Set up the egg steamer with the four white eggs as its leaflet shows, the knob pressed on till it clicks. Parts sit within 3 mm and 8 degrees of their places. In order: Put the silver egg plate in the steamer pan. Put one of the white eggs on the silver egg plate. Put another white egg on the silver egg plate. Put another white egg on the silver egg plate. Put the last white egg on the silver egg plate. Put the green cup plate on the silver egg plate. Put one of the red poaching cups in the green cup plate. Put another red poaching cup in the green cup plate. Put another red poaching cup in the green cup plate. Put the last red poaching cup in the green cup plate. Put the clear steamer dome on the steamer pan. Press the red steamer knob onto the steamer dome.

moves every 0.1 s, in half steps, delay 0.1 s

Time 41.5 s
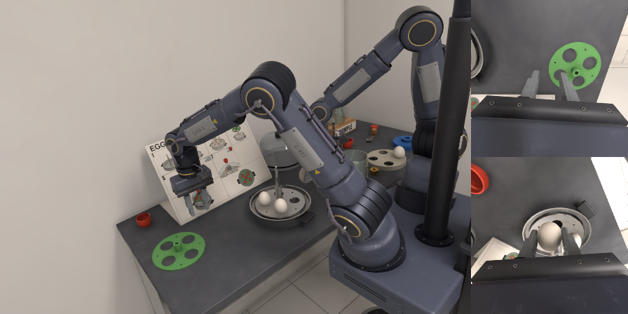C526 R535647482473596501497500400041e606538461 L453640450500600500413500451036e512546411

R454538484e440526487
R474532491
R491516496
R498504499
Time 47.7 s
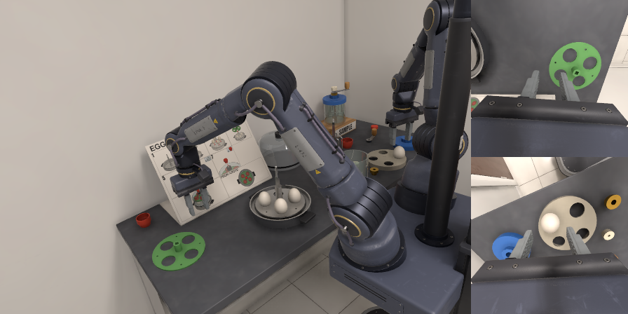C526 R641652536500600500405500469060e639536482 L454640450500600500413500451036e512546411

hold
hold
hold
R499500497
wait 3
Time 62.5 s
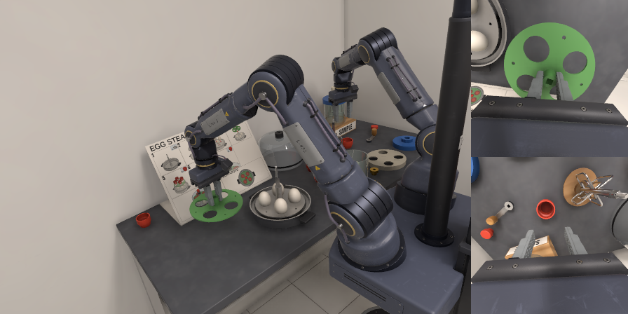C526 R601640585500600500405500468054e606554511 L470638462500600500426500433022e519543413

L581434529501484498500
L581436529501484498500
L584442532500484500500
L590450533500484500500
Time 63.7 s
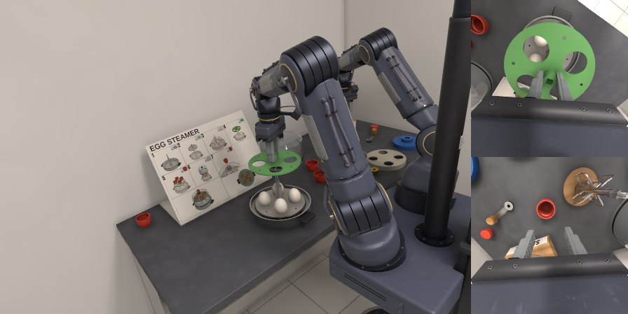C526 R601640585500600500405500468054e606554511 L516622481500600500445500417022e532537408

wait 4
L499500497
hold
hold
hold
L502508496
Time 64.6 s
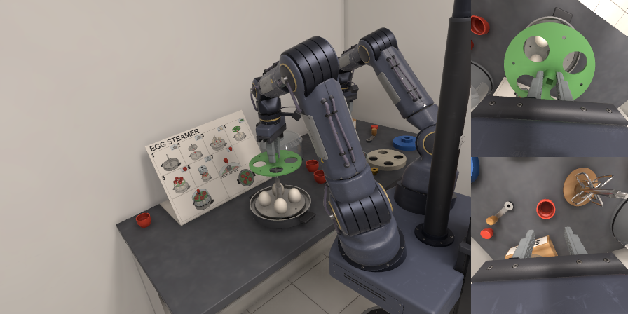C526 R601640585500600500405500468054e606554511 L515622480500600500445500417022e532537408

L502518495
L502520496
L501518498
L501528498
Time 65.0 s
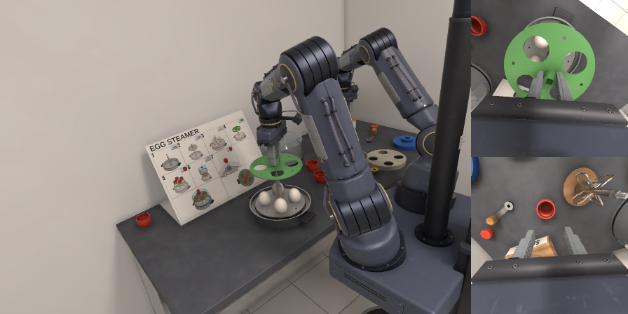C526 R601640585500600500405500468054e606554511 L516626480500600500445500417022e531537409

L501538498
L499540497
L499536497
L501528498
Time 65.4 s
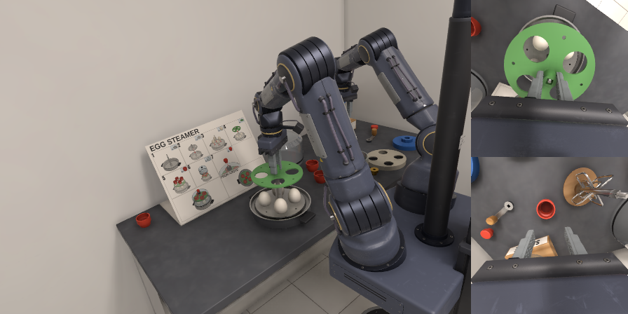C526 R601640585500600500405500468054e606554511 L515635480500600500445500417022e531538413

L502522496
L501526498
L501532498e502504525
L501530498e503504523
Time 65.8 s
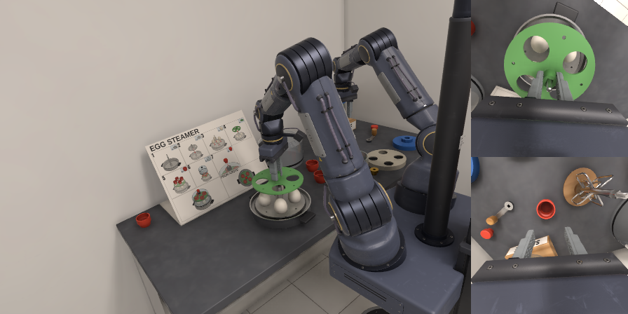C526 R601640585500600500405500468054e606554511 L516641480500600500445500417022e531539416

L501522498e501504518
L499512497
hold
hold
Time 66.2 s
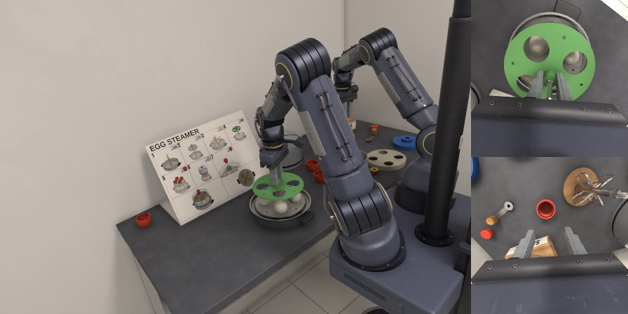C526 R601640585500600500405500468054e606554511 L516644480500600500445500417022e531539418

L502500496500500500514
hold
L501498498
hold
hold
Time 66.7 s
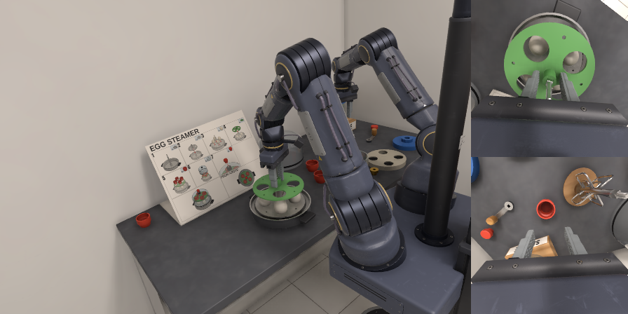C526 R601640585500600500405500468054e606554511 L516644480500600500445500417036e531539418

hold
L501478498
L496460498500500500532
L478458499502500501500
L454470500503502503500
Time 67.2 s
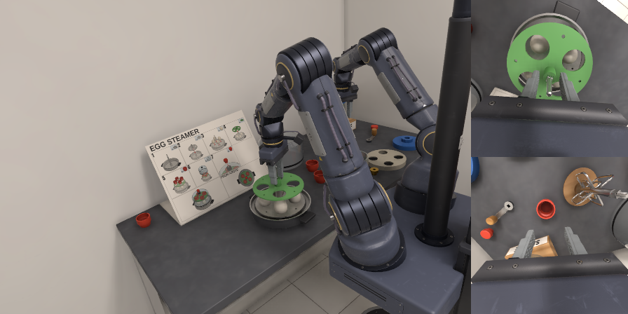C526 R601640585500600500405500468054e606554511 L515639480500600500445500417036e531538415

L423486501504502506500
L402498500506502507500
L388508501505504509500
L387512499507504510500
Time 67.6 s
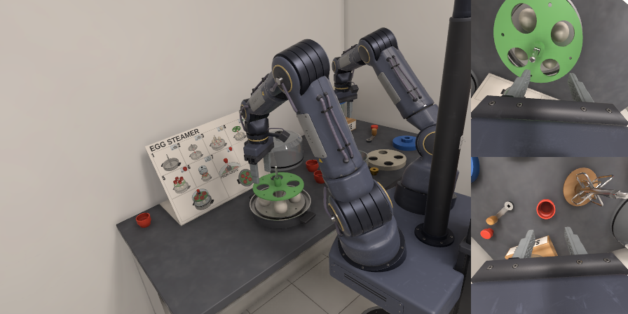C526 R601640585500600500405500468054e606554511 L498637481496600504443501418068e527540416

L386516496508504512500
L389518493510504513500
L387520488510504513500
L391520485510504513500
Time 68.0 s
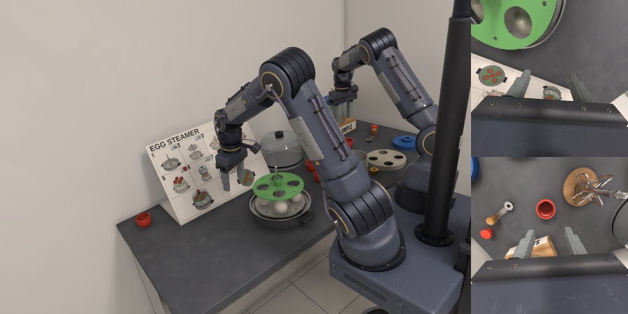C526 R601640585500600500405500468054e606554511 L474641480489599509441501419068e519544419

L393520479510504513500
L393518475510504513500
L392516472510504513500
L394512473510504513500
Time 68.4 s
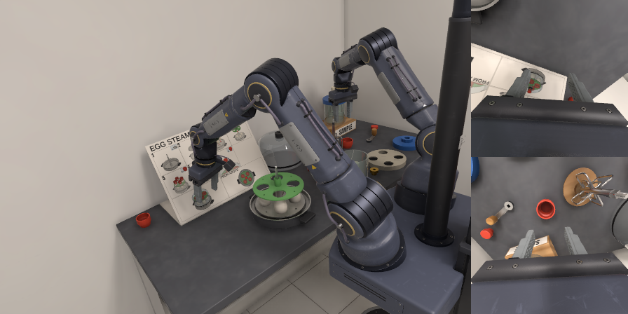C526 R601640585500600500405500468054e606554511 L451645475481597516438500421068e511549420

L391510474510504513500
L391510480510504513500
L388510492510502513500
L390510506509502510500
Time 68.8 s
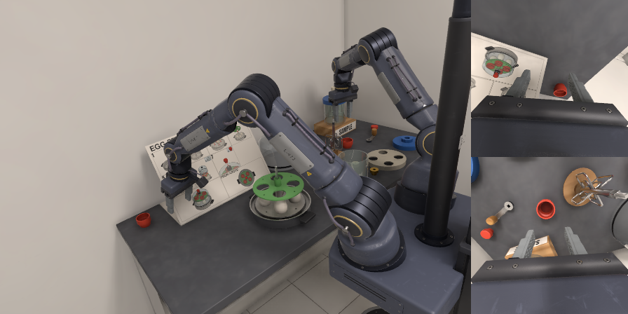C526 R601640585500600500405500468054e606554511 L428648471473594523436500423068e500557419

L395512526509504510500
L403516543509504510500
L416524553508502508500
L436528551506502507500
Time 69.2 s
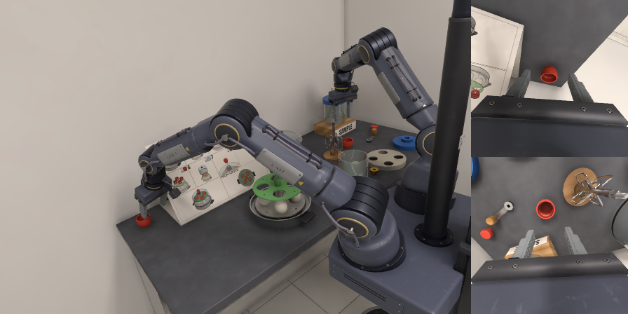C526 R601640585500600500405500468054e606554511 L406651477468590528434500425068e488572425

L456530540504502506500
L475526528505500504500
L490516513
hold
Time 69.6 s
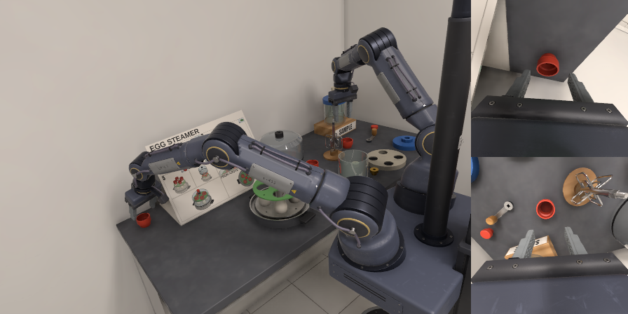C526 R601640585500600500405500468054e606554511 L397657484465589531434500425068e483583429

hold
hold
hold
hold
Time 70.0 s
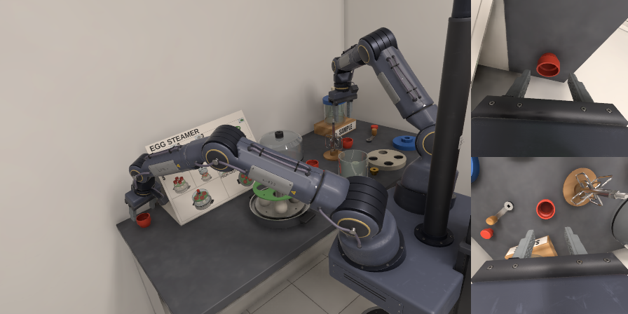C526 R601640585500600500405500468054e606554511 L397658484465588531434500425068e483583429

L504496502
hold
L504498500
hold
L503498499
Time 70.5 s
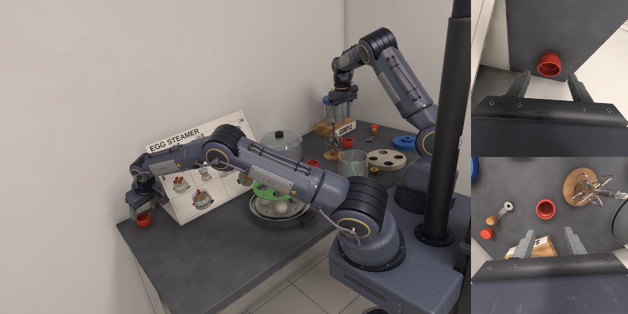C526 R601640585500600500405500468054e606554511 L397658484465588531434500425068e483582430

L500498500
L498510504
L495522507499502502500
L492530509
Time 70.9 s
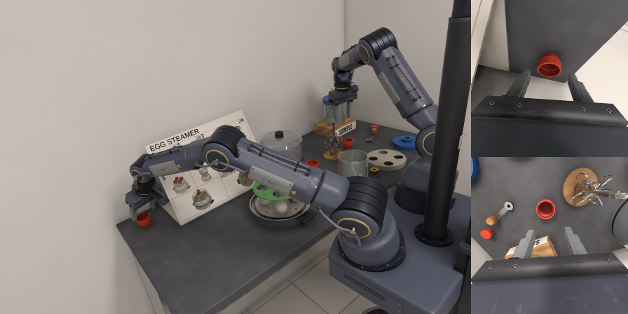C526 R601640585500600500405500468054e606554511 L396660485465588531433500425068e483585431

L490528509500500500495
L492528508500500500500
L493522506
L497510503
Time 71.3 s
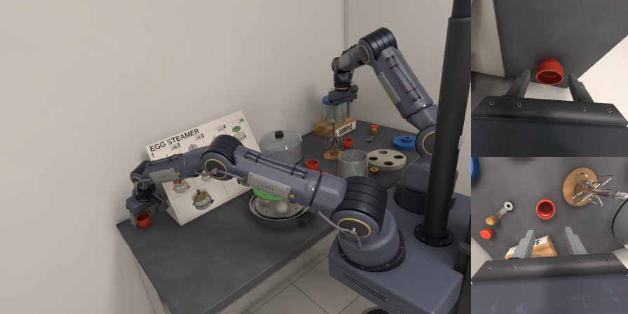C526 R601640585500600500405500468054e606554511 L394666487465588531433500426063e481592433

L500502500500500500495
hold
L503498499500500500495
hold
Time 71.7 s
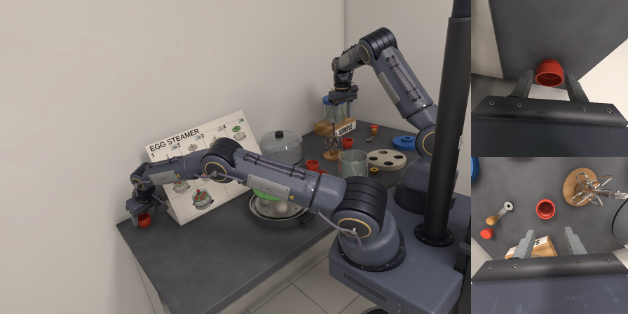C526 R601640585500600500405500468054e606554511 L394666487465588531433500426053e481592433

L503498499500500500495
hold
L503498499500500500495
hold
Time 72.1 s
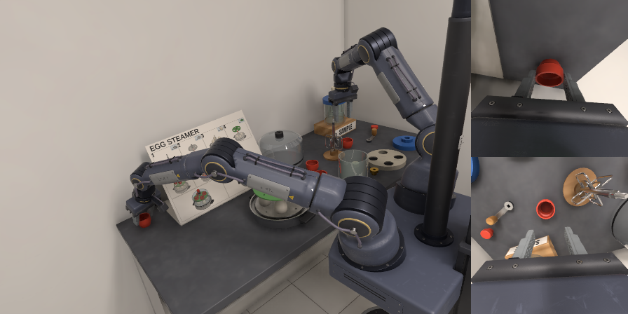C526 R601640585500600500405500468054e606554511 L394666487465588531433500426048e481593433

L503494497
L507480494502502501500
L516462488502506501500
L539452471500514500500
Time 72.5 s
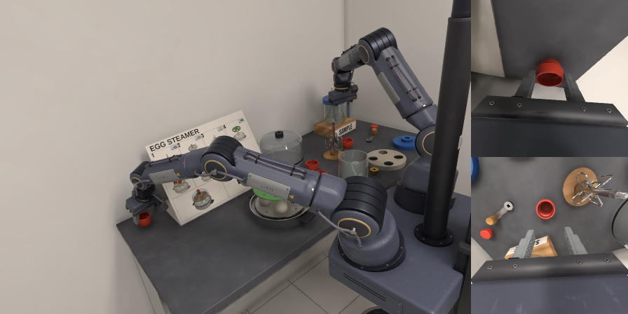C526 R601640585500600500405500468054e606554511 L395663486465588532432500427048e481588431

L561452455500522500500
L581456446500530500500
L591462448500534500500
L595466459498536499500
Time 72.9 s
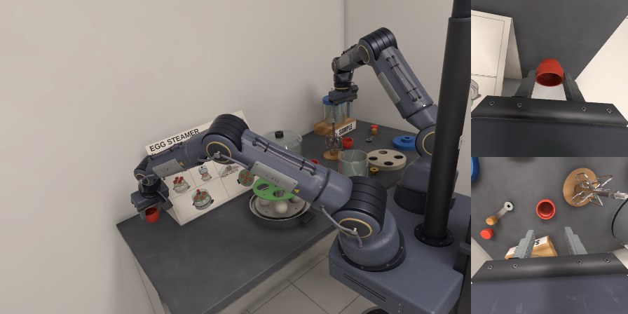C526 R601640585500600500405500468054e606554511 L410654477471588538419499441048e488569417

L598470466499538497500
L598472480499538497500
L596476490501536498500
L596476496500538500500
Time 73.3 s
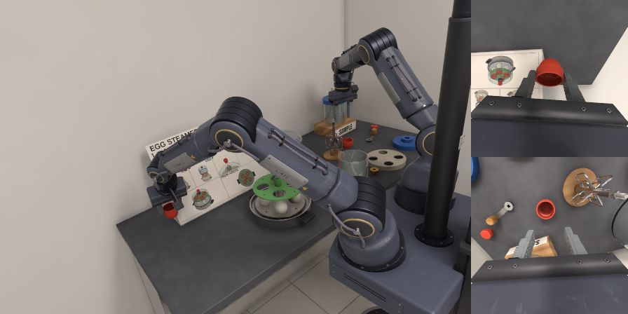C526 R601640585500600500405500468054e606554511 L430648472483588544406499465048e495558405

L594478500500538500500
L592476503498538499500
L591476503499538497500
L590476498501536498500
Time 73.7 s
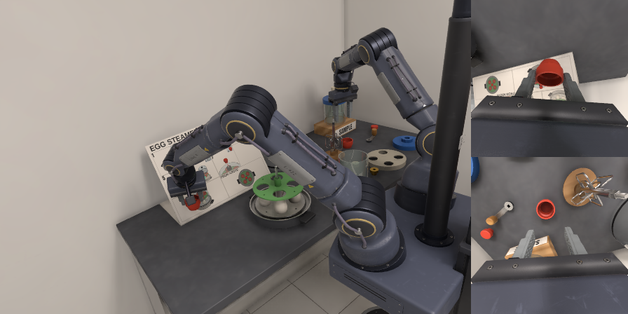C526 R601640585500600500405500468054e606554511 L449644473495588547400499492048e502552399

L589476496501536498500
L593474493500538500500
L592474490500538500500
L593474488500536500500
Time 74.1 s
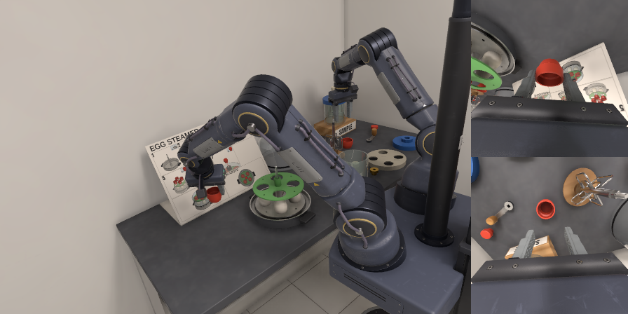C526 R601640585500600500405500468054e606554511 L468639472508588546402499519048e509548394

L593476486499536497500
L600480487499538497500
L603484489500538500500
L611488490500536500500
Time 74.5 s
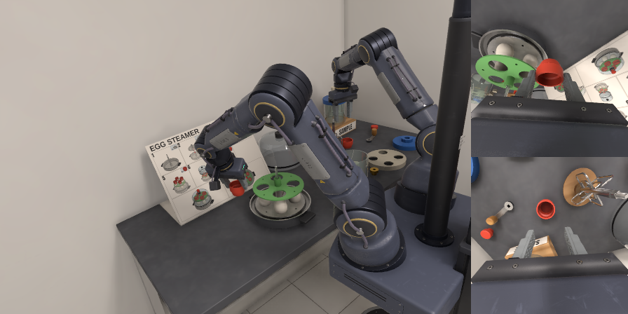C526 R601640585500600500405500468054e606554511 L489635469520588542410499544048e517543390

L611492490500534500500
L604500493501530498500
L587506495501524498500
L563512497500518500500
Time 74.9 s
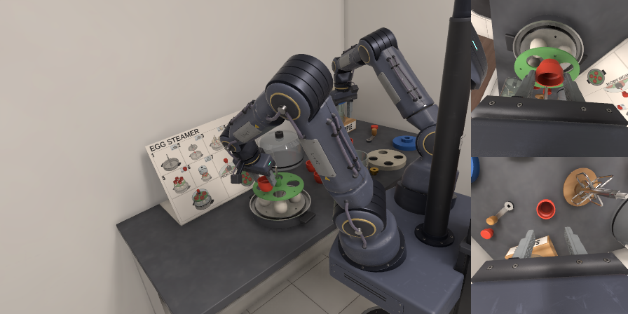C526 R601640585500600500405500468054e606554511 L510635468529588537422499562048e524541388

L543514497500512500500
L521510498
L507502499
hold
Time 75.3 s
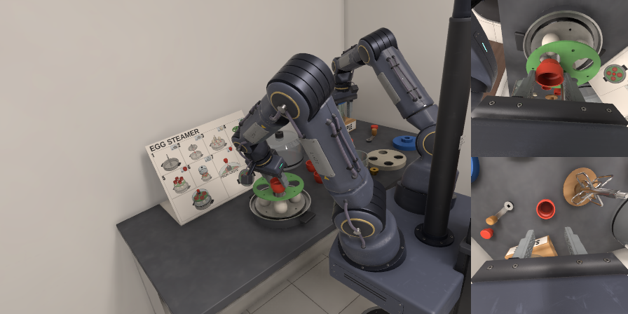C526 R601640585500600500405500468054e606554511 L516637468531588535425500566048e523541388

hold
hold
L501500498
L500500496
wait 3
L500510500
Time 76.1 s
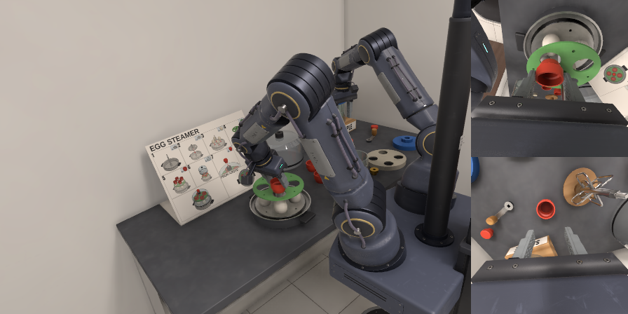C526 R601640585500600500405500468054e606554511 L515637468531588536425500566048e524541388

L500520500498502499500
L500524500
L501522498
L502518496
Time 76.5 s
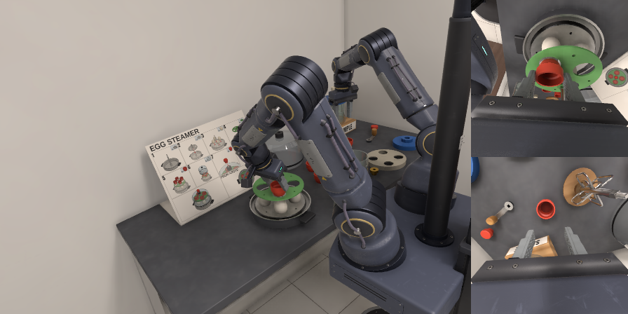C526 R601640585500600500405500468054e606554511 L515641468532588534426501567048e520542390

L501516498
L501510498
hold
hold
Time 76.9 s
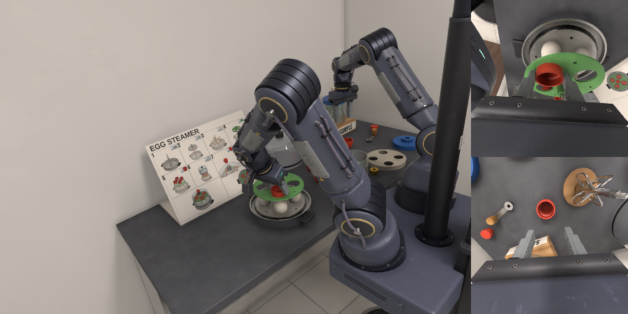C526 R601640585500600500405500468054e606554511 L515644468532588535426500567048e518543391

hold
L501498498500500500513
hold
hold
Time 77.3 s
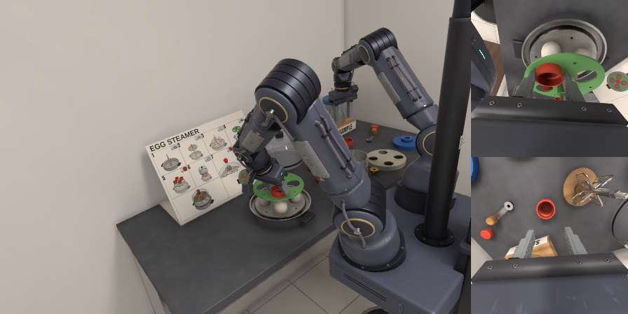C526 R601640585500600500405500468054e606554511 L515644468532588534426500567048e518543390

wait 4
L501500498
hold
hold
hold
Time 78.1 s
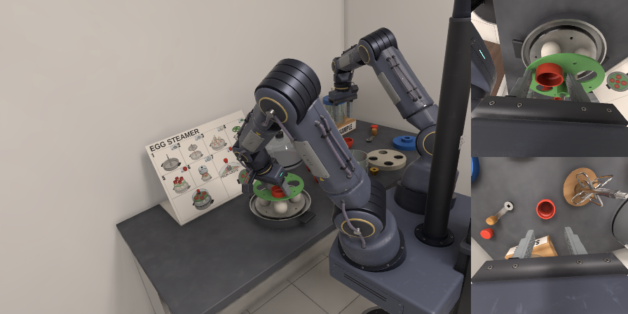C526 R601640585500600500405500468054e606554511 L515644468532588534426500567061e518543391

R504510495500508500514 L494482493500498500500
R507524494500518500500 L488464484499496502500
R510534491500528500500 L483456475496486505500
R514534489500534500500 L481460470493474506500
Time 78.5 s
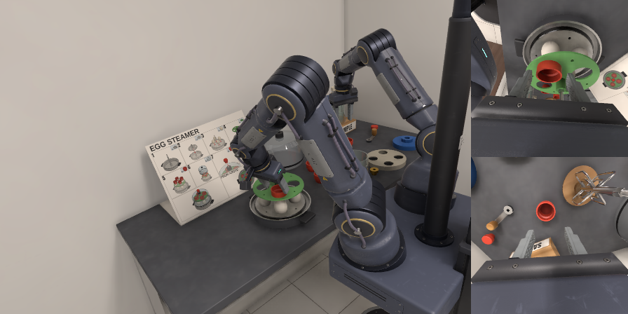C526 R602645584500600500402500480067e605555512 L513638465529589535423500563061e524541387

R512534488500538500500 L479466464490468507500
R509536489500538500500 L477468462490466507500
R507536488500536500500 L479472464489466506500
R507532490500532500500 L482474466487466505500
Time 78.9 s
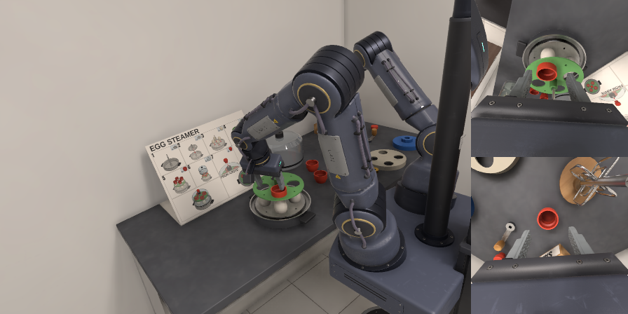C526 R604652582500600500400500507068e602557513 L508632458516593534410500543061e537538382

R505526493500524500500 L483474469487468505500
R504524495500516500500 L483472469487468505500
R502514496500510500500 L484472471488468503500
L484474471488466503500
